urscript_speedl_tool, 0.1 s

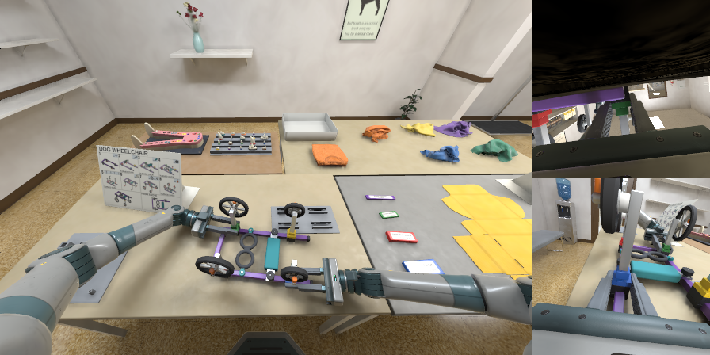R 80 681 213, -96 24 12, 12 0 99, 34. L -130 677 409, 98 19 -12, 12 0 99, 34. Base. Head 0 43. Camera 710, 0 68 73, 100 0 0

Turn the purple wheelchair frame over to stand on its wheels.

speedl(in_tool([0.124, -0.012, -0.032, 0.05, 0.04, 0.19]), a=5) # right
rq_move(255) # right
speedl(in_tool([-0.103, -0.002, -0.021, 0.04, 0.05, -0.28]), a=5) # left
rq_move(255) # left
set_base([0.000, 0.000, 0.00])
set_head([0.00, 0.00])
